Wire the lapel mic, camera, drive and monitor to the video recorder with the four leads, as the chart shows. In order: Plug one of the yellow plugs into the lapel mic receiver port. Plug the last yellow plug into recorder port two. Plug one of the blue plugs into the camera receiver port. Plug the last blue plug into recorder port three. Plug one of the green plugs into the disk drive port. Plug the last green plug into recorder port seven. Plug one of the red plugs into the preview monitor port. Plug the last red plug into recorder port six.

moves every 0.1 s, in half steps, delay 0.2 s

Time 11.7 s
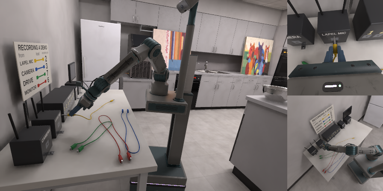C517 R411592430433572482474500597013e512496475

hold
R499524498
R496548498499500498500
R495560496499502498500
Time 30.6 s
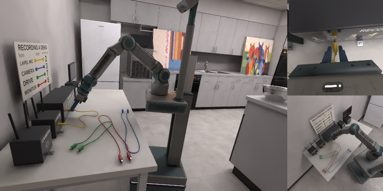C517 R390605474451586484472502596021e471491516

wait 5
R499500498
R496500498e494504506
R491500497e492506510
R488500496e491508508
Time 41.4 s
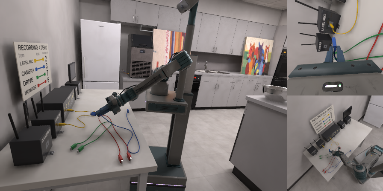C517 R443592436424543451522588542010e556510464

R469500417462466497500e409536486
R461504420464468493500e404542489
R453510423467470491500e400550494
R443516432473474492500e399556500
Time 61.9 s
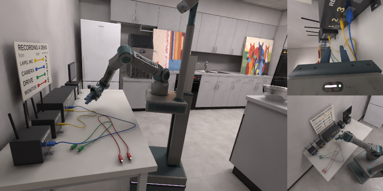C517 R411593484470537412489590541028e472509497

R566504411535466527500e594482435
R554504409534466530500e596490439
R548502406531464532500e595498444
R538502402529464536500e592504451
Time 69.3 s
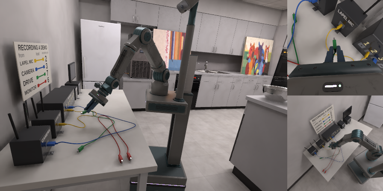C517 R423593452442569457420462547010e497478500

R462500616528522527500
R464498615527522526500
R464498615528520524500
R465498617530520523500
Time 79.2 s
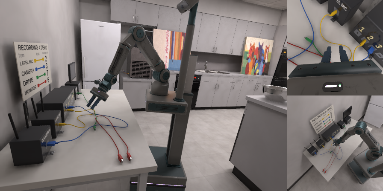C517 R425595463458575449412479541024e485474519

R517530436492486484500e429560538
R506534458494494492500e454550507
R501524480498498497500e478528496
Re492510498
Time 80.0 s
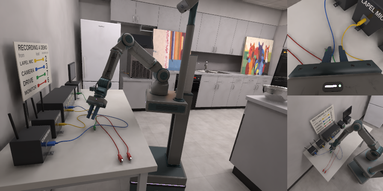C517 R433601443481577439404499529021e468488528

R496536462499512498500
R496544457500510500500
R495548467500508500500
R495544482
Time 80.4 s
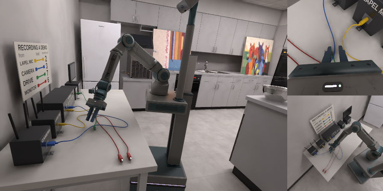C517 R432606438479576439405500533021e469490521

R497536488
R498520494
R499506498
hold
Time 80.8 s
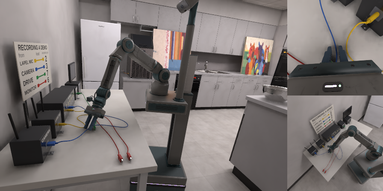C517 R432615433477577440407500536021e470496510

hold
hold
R500500500500500500479
hold
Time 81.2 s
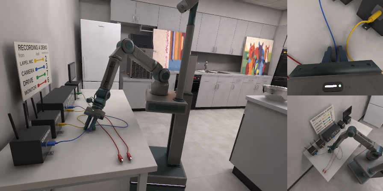C517 R431616433477576440407500536021e470497510

hold
hold
hold
hold
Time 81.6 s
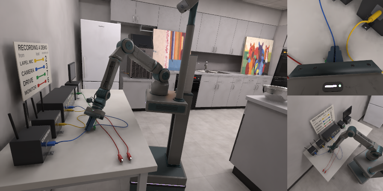C517 R431616433477577440407500536003e470497510

R505476497500504500500
R512456489500508500500
R528456474500516500500
R539474462500522500500
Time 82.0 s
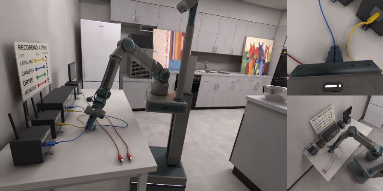C517 R432613432476576440407500538003e471496509

R546488453500526500500
R550496452501530502500
R551502454501530502500
R551506454501530502500
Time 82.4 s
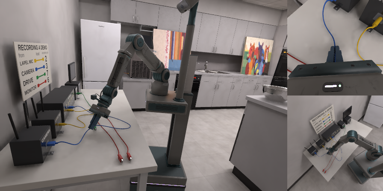C517 R440608425467577445415501552003e486489497

R544516458500528500500
R541524463498524501500
R532530472498518501500
R523532480501512502500
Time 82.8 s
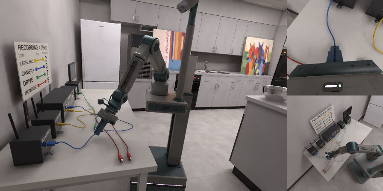C517 R450611415456577453428501569003e509492479

R512520489
R505508497500502500500
hold
hold
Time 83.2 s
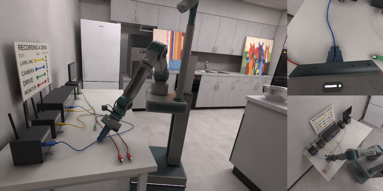C517 R455616412452577457433500574003e521499470

R500500500500500500519
hold
hold
hold
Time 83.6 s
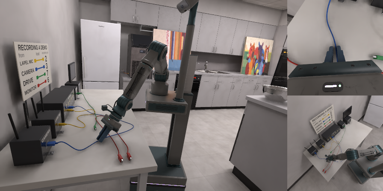C517 R455616412452577457433500575022e521499470

R501494502
R504474507
R507454514500496500500
R501446531500484500500
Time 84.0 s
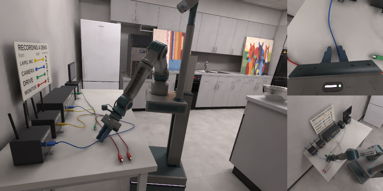C517 R455615412452577457433500575022e521499470

R488450544500470500500
R474468551498458501500e392448586
R469484554498452501503
R468492553497450499500
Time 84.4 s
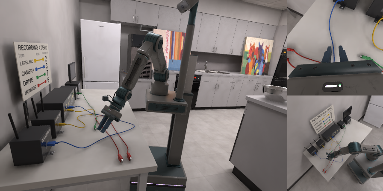C517 R454604419459576450423500563022e514487480

R468492553497450499500e371496617
R470494549497454499500e386508614
R476496543497460499500
R476496540497464499500
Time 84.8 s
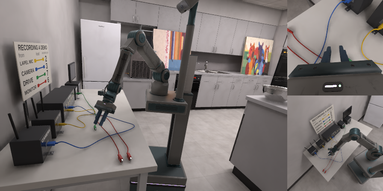C517 R447602430478575438405500532025e488483502

R476494535496468501500e423530604
R475492531496474501500e462518559
R483494525498476501500e491504518
R484496527500474500500e502498499
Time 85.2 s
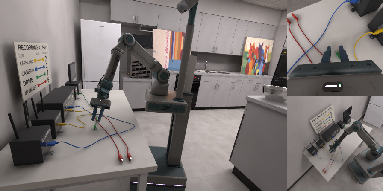C517 R443601437495573432400500508025e469487525

R479494538497466499500e501502494
R474494551497456499503e493510497
R470496556499452498500e484520501
R472500552499454498500e476530504
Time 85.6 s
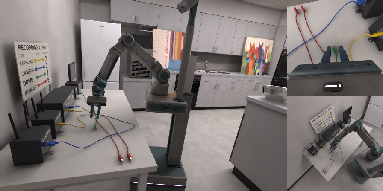C517 R438599446513572432402500480028e468488526

R483512535499464498500e478532503
R492518517500478500500
R499516506500488500500
hold
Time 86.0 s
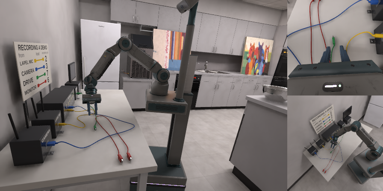C517 R434601454531571437410500457028e464493527

hold
hold
hold
hold
R499498498
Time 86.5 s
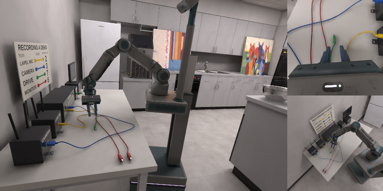C517 R434602454533571438411500454028e463496526

hold
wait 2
R514518481
R527536461
R529546457
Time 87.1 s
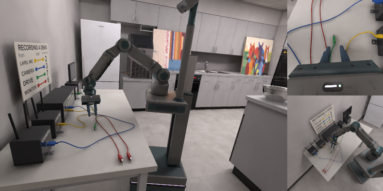C517 R434602454532571438411500454028e463496526

R521544467500498500500
R513540479
R510536486
R506522494
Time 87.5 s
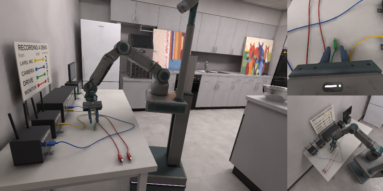C517 R439610446533571438412500453028e462501521

hold
hold
R498498501500500500472
hold
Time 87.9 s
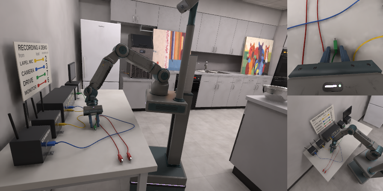C517 R440615444533571438412500453028e460505519

hold
hold
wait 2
R500470500
R500438500e519456511
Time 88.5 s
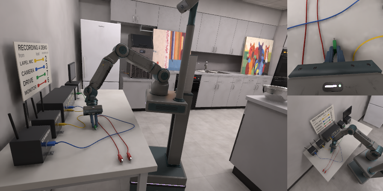C517 R440615444533571438412500453010e460505519

R498416504499504503500
R495414511497508507500
R482422524494518516500
R473438539492528524500
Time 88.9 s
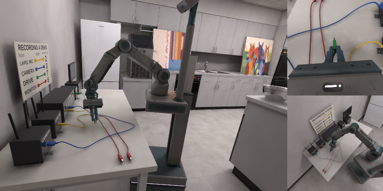C517 R439602445531572437411499455010e464497521

R466466554492536532500
R466490557494538535500
R473502547499530527500
R484502534501520516500
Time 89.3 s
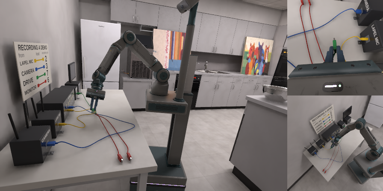C517 R433591453502571430405478476010e471483534

R491500523501514512500e494502538
R493502522502512511500e510488501
R492502520501512512500e526476463
R486502526501516516500
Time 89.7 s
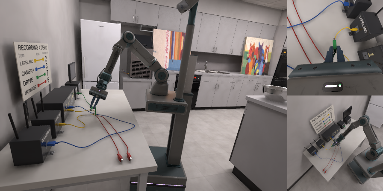C517 R430592460481570431406466491010e468482549

R476498540504526524500
R466494554507534532500
R463494563510538537500
R461496567513540537500
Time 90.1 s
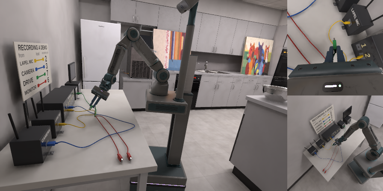C517 R426592468461567437412453504010e476476537

R463498568514540536500
R466498568518540534500
R467498570519540533500
R468498572523540531500
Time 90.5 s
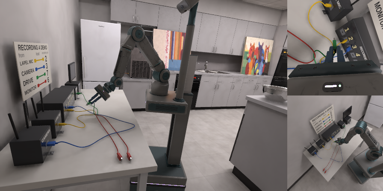C517 R417592482430558459431431521010e486474519

R470498570526540528500e511536433
R472498569528538527500
R473500571528538524500
R473500571529538522500
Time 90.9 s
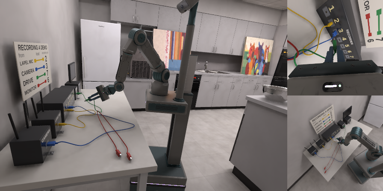C517 R411591498411545491454414524010e489480504

R473498568532536519500
R469500566533536517500
R459506561533534514500
R446514553531532511500e468574473
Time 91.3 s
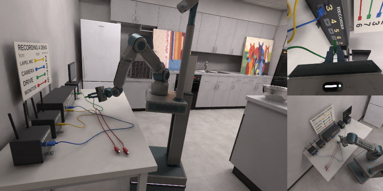C517 R404591515408527529475404510010e490493490

R431522534524526508500e458578484
R425528517518516505500
R435528500508508502500
R454522492
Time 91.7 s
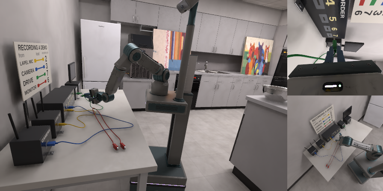C517 R393594523414515549481402497010e484505486

R476510492
R492504496500498500500
R500500500
hold
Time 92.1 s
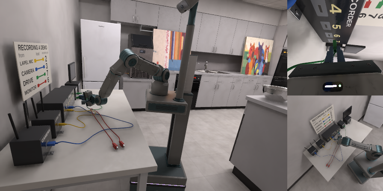C517 R384598522415514551481402495010e479514486

hold
R493508519
R488514539500502500500
R484518552
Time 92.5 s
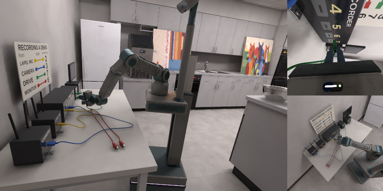C517 R384598522415513551481402495010e479514486

R486518550500502500500
R486518548
R482516541500502500500
R480510528
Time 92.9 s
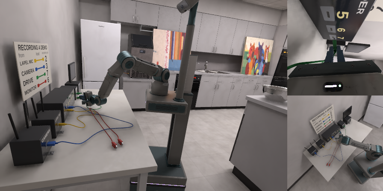C517 R381602533416513552481402495010e474518489

R481504511
R488502503
hold
R500500500
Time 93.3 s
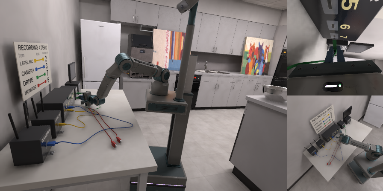C517 R377604537416513553481402495010e470521492

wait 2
R499498498
R496498498501502502500
R495498496
R493502497
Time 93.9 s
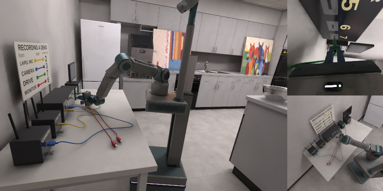C517 R377603537416513553482402495010e470521492

R492502498
R490504499
R492506498498500497500
R492510498496498493500
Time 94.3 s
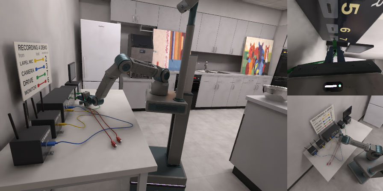C517 R375604537417513554482402495010e470522492

R492514498494498492500
R491518497495498489500
R491520497494498487500
R488522496494498487500
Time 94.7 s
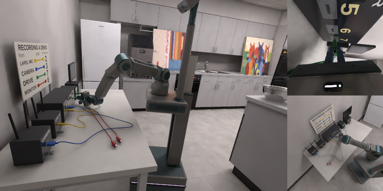C517 R375604537417515554480402498010e469522493

R486522497
R486520497
R486518497
R483516497
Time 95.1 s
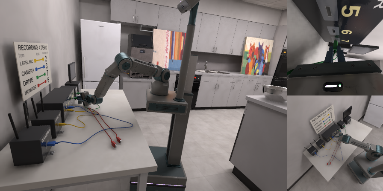C517 R374605536418519553478403500011e469521494

hold
hold
hold
hold
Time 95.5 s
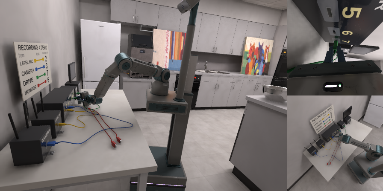C517 R373606536418520553477403500012e469521494

R490516499494498492500
R492516498491498489500
R490516499
R489516502497498492500
